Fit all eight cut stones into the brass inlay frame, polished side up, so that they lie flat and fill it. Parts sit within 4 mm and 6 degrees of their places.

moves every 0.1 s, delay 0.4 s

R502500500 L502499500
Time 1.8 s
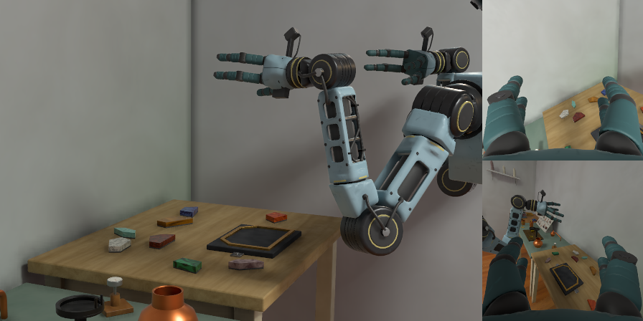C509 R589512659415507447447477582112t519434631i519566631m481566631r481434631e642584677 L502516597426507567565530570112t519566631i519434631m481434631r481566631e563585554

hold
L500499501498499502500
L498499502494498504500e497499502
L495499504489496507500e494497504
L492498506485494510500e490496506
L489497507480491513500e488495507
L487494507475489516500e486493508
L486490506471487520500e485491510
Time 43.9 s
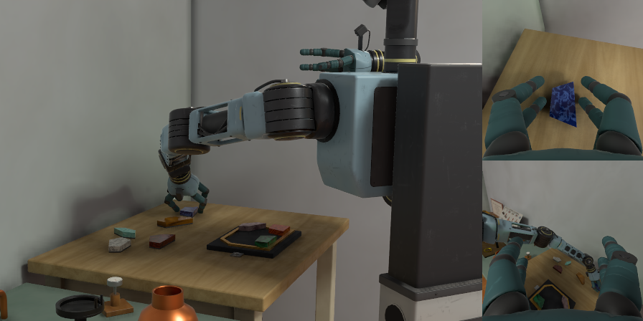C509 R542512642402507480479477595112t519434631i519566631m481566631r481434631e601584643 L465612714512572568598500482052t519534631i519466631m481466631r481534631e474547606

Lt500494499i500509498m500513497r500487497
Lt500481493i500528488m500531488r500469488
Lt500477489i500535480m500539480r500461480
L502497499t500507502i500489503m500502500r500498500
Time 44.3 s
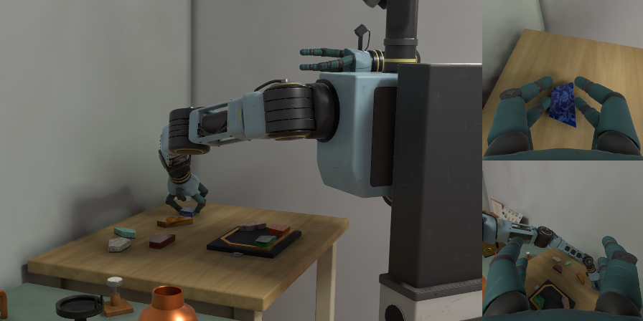C509 R542512642402507480479477595112t519434631i519566631m481566631r481434631e601584643 L465612715512572568598500482027t519523630i519480630m481474630r481526630e474547606

L502491499i500479508r500498500
L502482498501499500500t500512505m500503501
L505471494500494500500r500495500
L510465489500487500500m500506500e482461486
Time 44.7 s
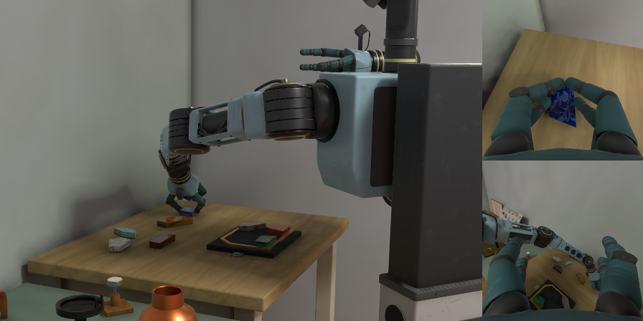C509 R542512642402507480479477595112t519434631i519566631m481566631r481434631e601584643 L465612715512572568598500482000t519509626i519498623m481476631r481524631e474547606

Re500501500 L514470482500480500500m500506499r500494500e484451487
L518480476500475500500m500507498e489456489
L520489474500472499500r500493499e493471491
L524494470500466499500m500507498r500492498e495486492
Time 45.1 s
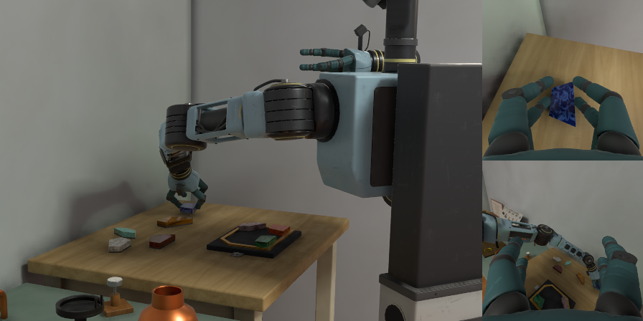C509 R542512642402507480479477595112t519434631i519566631m481566631r481434631e601584643 L465608714511572569599500484027t519523631i519479631m481474632r481526631e472544604

L527495467500459499500m500508498
L530494463501453500500r500491497
L531495461502450501500m500509498r500491497
L532496459501449501500r500490497
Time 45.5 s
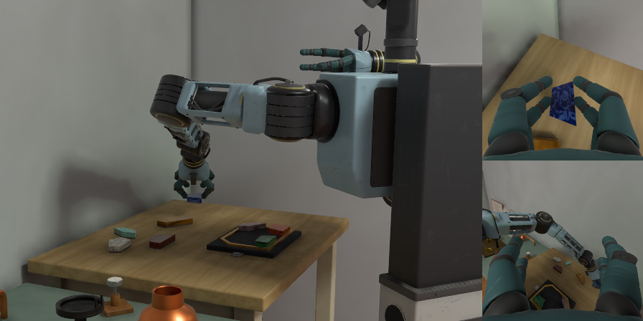C509 R542512642402507480479477595112t519434631i519566631m481566631r481434631e601584643 L469600708494572569600501508029t519523631i519478631m481475632r481526632e467529600

L533498458501448501500m500510497
L533499457500448501500r500489497
L534500456499448501500m500511497
L535500456499448500500e536513532
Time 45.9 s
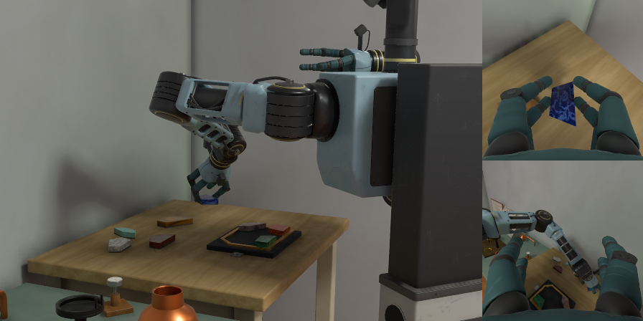C509 R542512642402507480479477595112t519434631i519566631m481566631r481434631e601584643 L477599696464572558585500553029t519523631i519477631m481475632r481525632e468528601

Re500500501 L536500455499448500500r500488497e537509529
L536499455499449500500m500512497e537498527
Re501500498 L535499455498449500500e537490524
L535499456498448499500m500513496r500487496e535485520
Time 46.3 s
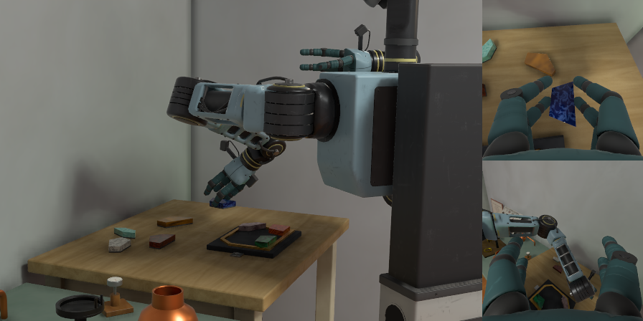C509 R542512642402507480479477595112t519434631i519566631m481566631r481434631e601584643 L487599682437572530542499591029t519523631i519477631m481475632r481525632e476532610

L536499456498448499500e531483516
L536499456499448499500m500514496r500486496e522484510
L536500456499448499500e512490505
L535501459499451499500m500515496r500485496e503496501
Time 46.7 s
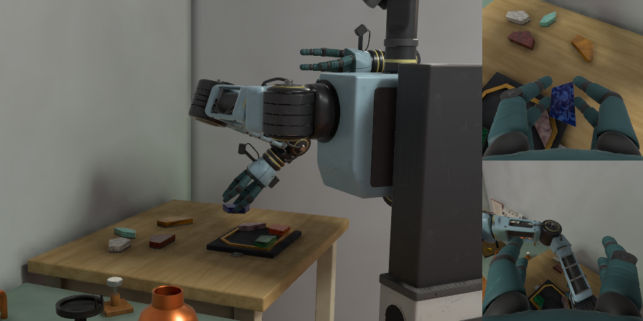C509 R542512642402507480479477595112t519434631i519566631m481566631r481434631e601584643 L497599668431572492487498599029t519523631i519477631m481475632r481525632e487532619

L532504463499455499500e496501498
L527506470499463499500e493504497
L520507477499472498500m500516495r500484495
L514507485499482498500
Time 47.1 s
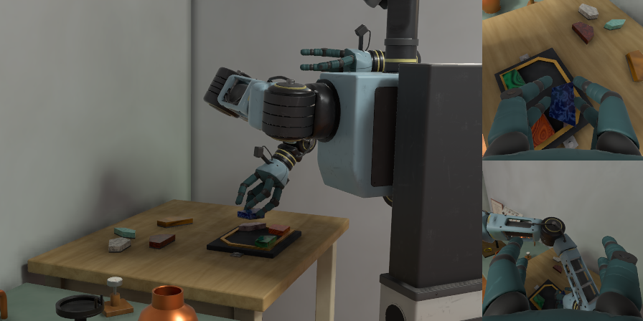C509 R543512642402507480479477595112t519434631i519566631m481566631r481434631e601584643 L508599653446572456436498576029t519523631i519477631m481475631r481525631e495526623

L510507490499489498500m500517495
L506505494499494499500r500483495
hold
Lm500518495r500482495
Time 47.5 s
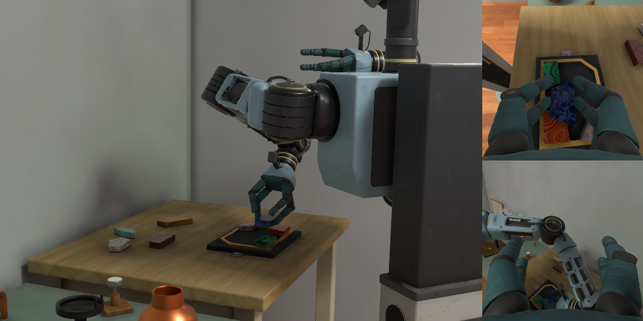C509 R543512642402507480479477595112t519434631i519566631m481566631r481434631e601584643 L517601642469572438409498542029t519523631i519477631m481475631r481525631e493526622

L501499499
hold
Lm500519494r500481494
L500499499500500499500t500502500i500498500m500517495r500483495
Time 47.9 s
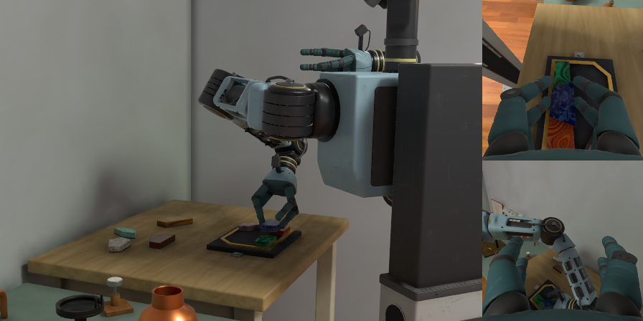C509 R543512642402507480479477595112t519434631i519566631m481566631r481434631e601584643 L520603640477572435406499533029t519523631i519477631m481475631r481525631e492528621

L498500498498500496500
L496501497497499495500
L496504497i500499500
L498506498r500483494
L500509499499500499500m500517494
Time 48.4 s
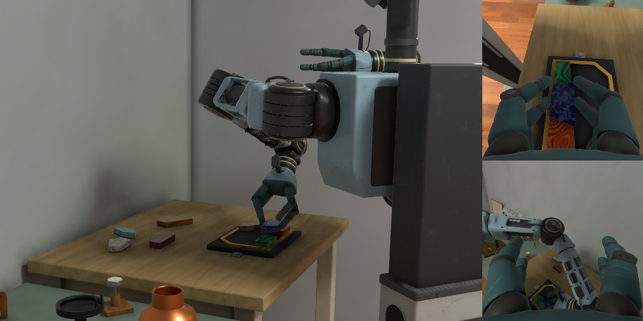C509 R543512642402507480479477595112t519434631i519566631m481566631r481434631e601584643 L520603640477572434405500533031t519524631i519477631m481475631r481525631e491528621

L501511499
L501510499r500484494
L501509499
L502506499
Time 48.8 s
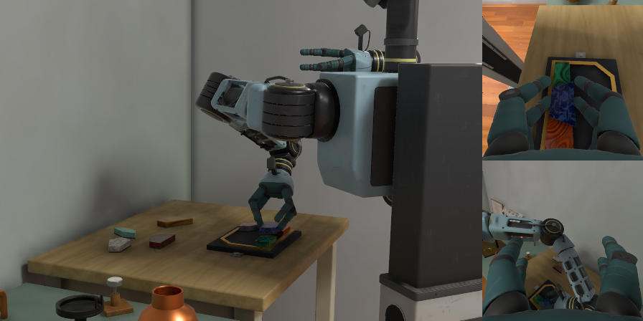C509 R542512642402507480479477595112t519434631i519566631m481566631r481434631e601584643 L519604639481571432405505532033t519525631i519475631m481475631r481525631e490529621

hold
Lm500516495r500483495
L501500499
hold
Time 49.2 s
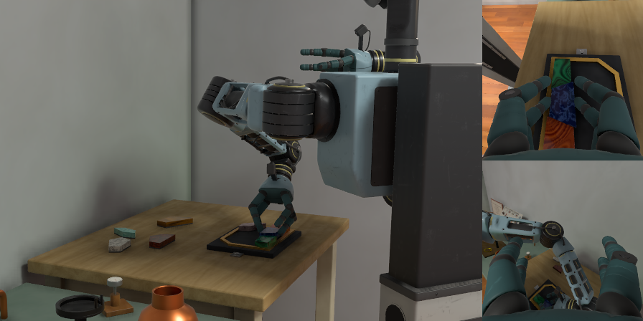C509 R543512642402507480479477595112t519434631i519566631m481566631r481434631e601584643 L519608639481571432405506532033t519525631i519475631m481476631r481525631e491532621

hold
Lt500508500i500491500m500507497r500491497
Lt500514500i500486500m500500498r500499499
Lt500512500m500498499r500501499
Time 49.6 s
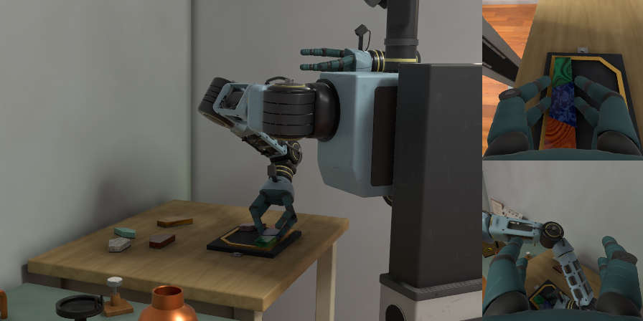C509 R543512642402507480479477595112t519434631i519566631m481566631r481434631e601584643 L519608639481571432405505532033t519525631i519475631m481476631r481525631e491532621

Lm500496499r500504500
Lm500495500r500505500
Lm500492501r500508501
Lm500492501r500509501
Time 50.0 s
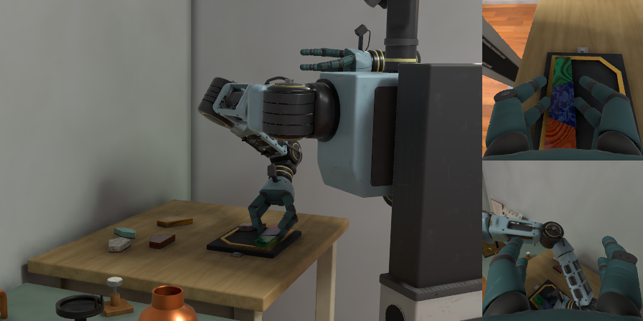C509 R543512642402507480479477595112t519434631i519566631m481566631r481434631e601584643 L519608639481571432405505532052t519535631i519466631m481474630r481526630e491532621

Lm500493501r500508501
Lr500505500
hold
hold
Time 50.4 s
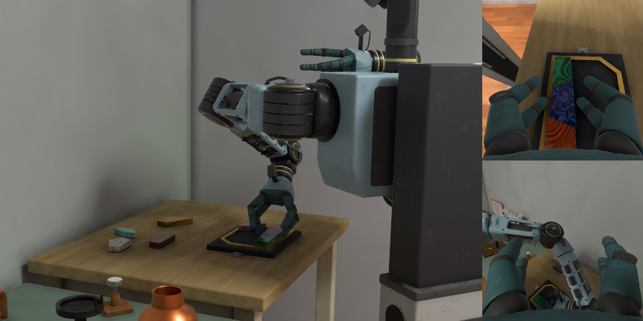C509 R543512642402507480479477595112t519434631i519566631m481566631r481434631e601584643 L519608639481571432405505532060t519538631i519462631m481467630r481532631e491532621

L500491499t500495500i500505500m500505500r500495500
L498483499501502500500m500505500
L486477501501509500500
L471478503501519500500t500493499i500512499m500512499r500488499
L451484506501531500500t500499500i500501500m500501500r500499500
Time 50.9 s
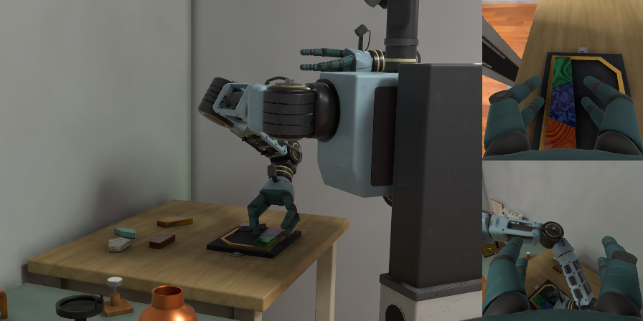C509 R543512642402507480479477595112t519434631i519566631m481566631r481434631e601584643 L519608639481571432405505532060t519538631i519462631m481462631r481538631e491532621

L436490509501541501500
L426495511502548501500
L422497511502551501500
L421498511502552500500
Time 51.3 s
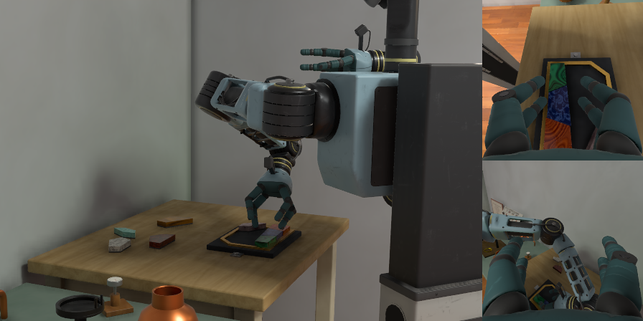C509 R543512642402507480479477595112t519434631i519566631m481566631r481434631e601584643 L515602640476572435408505540048t519532631i519468631m481469631r481532631e489528620

L421499511502552500500e459486458
L421499512502553500500e451500445
L421500512502553499500e446514430
L422499512502553499500e447525415
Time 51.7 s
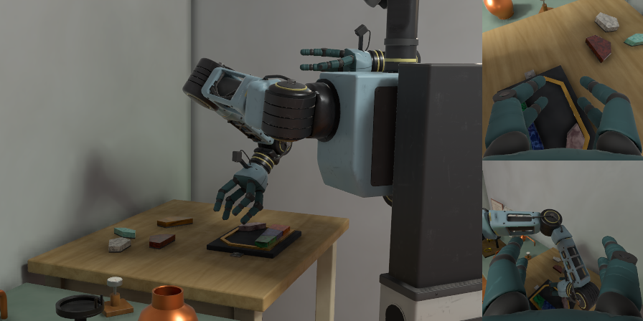C509 R543512642402507480479477595112t519434631i519566631m481566631r481434631e601584642 L492600644448573455437504578049t519533631i519467631m481468631r481532631e482521615

L421499511502553499500e456531407
L421501511502552500500e469529409
L422504510502551501500e482524420
L434513508502544501500
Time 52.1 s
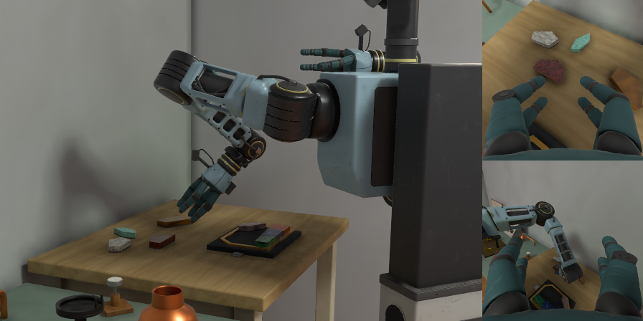C509 R543512642402507480479477595112t519434631i519566631m481566631r481434631e601584643 L466600649434575492491503600050t519533631i519467631m481468631r481533631e467519598

L449520505502534501500
Re500500500 L469524503502521501500e499515485
L485522501
L495517500
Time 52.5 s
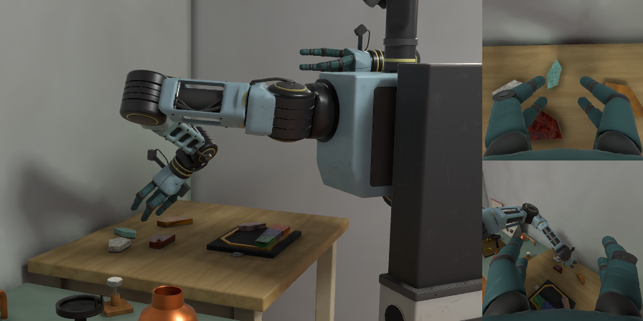C509 R542512642402507480479477595112t519434631i519566631m481566631r481434631e601584643 L441602654443576529547501588050t519533631i519467631m481467631r481533631e455528570

L500511499
L501506499
L501503499500500500500
hold
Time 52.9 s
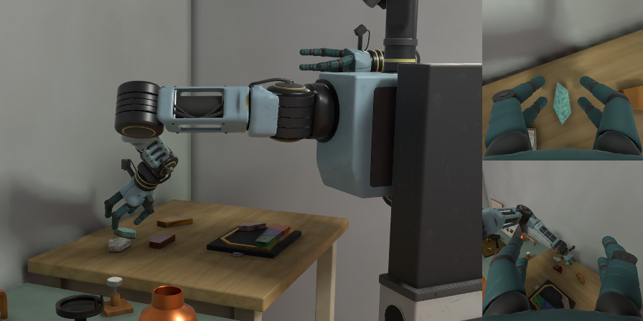C509 R542512642402507480479477595112t519434631i519566631m481566631r481434631e601584643 L428608656454576546571500570050t519533631i519467631m481467631r481533631e455532562

hold
hold
hold
hold
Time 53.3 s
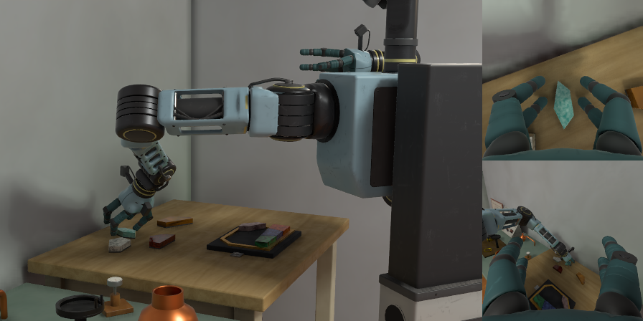C509 R542512642402507480479477595112t519434631i519566631m481566631r481434631e601584643 L427612656454575547571500570050t519533631i519467631m481467631r481533631e455533562

hold
L502498500
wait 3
Lt500494500i500506500m500506500r500494500
Lt500488500i500512500m500512500r500488500
Lt500488500i500512500m500512500r500488500
Lt500498500i500502500m500502500r500498500
Lt500490497i500515496m500515496r500485496
